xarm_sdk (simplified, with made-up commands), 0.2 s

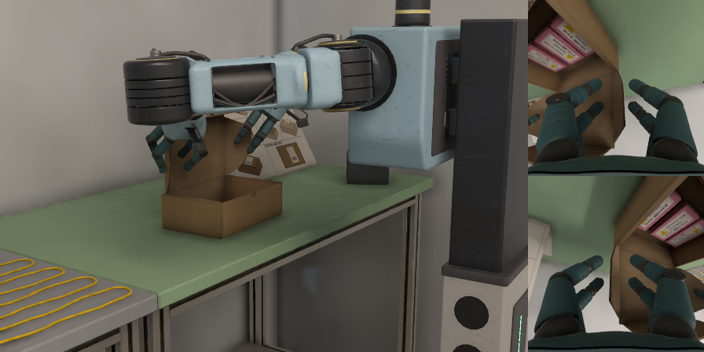R 503 -148 156, 52 29 -80, -51 86 -2, 35, tips 18 -25 131, 19 26 132, -19 26 131, -19 -26 131. L 497 121 155, 53 -27 -80, 48 87 2, 35, tips 18 25 131, 19 -26 131, -19 -26 131, -19 26 131. Base. Camera -431 1225 417, 53 -82 -20, -84 -54 0
right.set_servo_cartesian([502.6, -147.6, 155.7, -178.9, 36.7, -149.0])
right.set_gripper_position(264)
right.move_thumb(18.1, -24.6, 130.7)
right.move_index(18.6, 26.3, 131.5)
right.move_middle(-18.6, 26.3, 131.0)
right.move_ring(-18.6, -26.2, 130.9)
left.set_servo_cartesian([497.2, 121.3, 154.9, 178.3, 36.9, 150.1])
left.set_gripper_position(263)
left.move_thumb(18.5, 24.6, 130.9)
left.move_index(18.6, -26.2, 131.1)
left.move_middle(-18.6, -26.1, 131.2)
left.move_ring(-18.6, 26.3, 131.4)
base.move(0.0, 0.0, 0.0)

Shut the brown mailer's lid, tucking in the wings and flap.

right.set_servo_cartesian([490.5, -187.5, 160.2, -181.0, 25.8, -132.5])
right.set_gripper_position(270)
right.move_thumb(18.1, -25.2, 130.9)
right.move_middle(-18.6, 26.9, 131.5)
right.move_ring(-18.6, -26.7, 131.0)
left.set_servo_cartesian([483.6, 160.5, 158.3, 180.1, 25.8, 133.4])
left.set_gripper_position(267)
left.move_thumb(19.0, 25.3, 131.7)
left.move_index(18.6, -26.4, 131.1)
left.move_middle(-18.6, -26.0, 131.4)
left.move_ring(-18.6, 26.7, 130.8)
base.move(0.1, 0.0, 0.0)
